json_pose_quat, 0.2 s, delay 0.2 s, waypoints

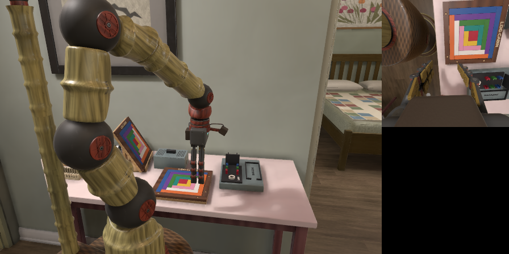R 338 -56 133, 0 1 -100, 97 26 0, 70. Base. Camera -419 -391 596, 85 41 -33, 43 -90 -1
{"arm": {"position": [0.338, -0.056, 0.133], "rotation": [0.004, -0.609, -0.793, -0.005], "gripper": 0.070}, "base": [0.000, 0.000, 0.000]}

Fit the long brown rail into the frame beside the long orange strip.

{"arm": {"position": [0.353, -0.091, 0.159], "rotation": [0.004, -0.610, -0.792, 0.000]}}
